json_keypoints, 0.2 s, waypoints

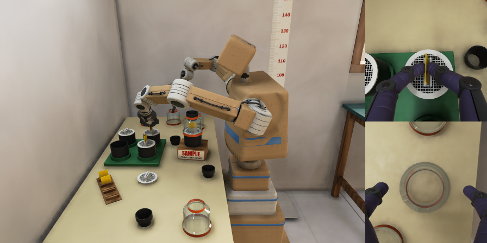R 416 -439 868, 41 2 -91, 4 -100 0, 106, tips 0 -61 146, 0 61 147. L 508 -85 895, 2 -64 -77, -100 1 -3, 0, tips 0 8 145, 0 -6 146. Base. Camera 251 1204 1431, 6 -93 -37, -100 -5 -4
{"right": {"points": [367.2, -440.6, 978.1, 413.1, -375.7, 868.4, 418.7, -501.4, 868.5], "thumb": [0.0, -61.4, 146.1], "index": [0.0, 61.0, 146.9]}, "left": {"points": [506.1, -7.8, 987.5, 498.3, -84.6, 895.0, 518.3, -84.7, 895.6], "thumb": [0.0, 8.0, 145.4], "index": [0.0, -6.4, 146.4]}, "base": [0.0, 0.0, 0.000]}

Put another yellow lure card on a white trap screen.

{"right": {"points": [367.2, -441.0, 936.1, 413.3, -378.9, 826.6, 418.5, -498.2, 826.3], "thumb": [0.0, -54.3, 146.1], "index": [0.0, 56.0, 146.9]}, "left": {"points": [506.1, -7.9, 997.5, 489.8, -84.5, 904.8, 526.8, -84.7, 905.8], "thumb": [0.0, 17.0, 145.4], "index": [0.0, -16.5, 146.5]}, "base": [0.0, -0.5, 0.000]}
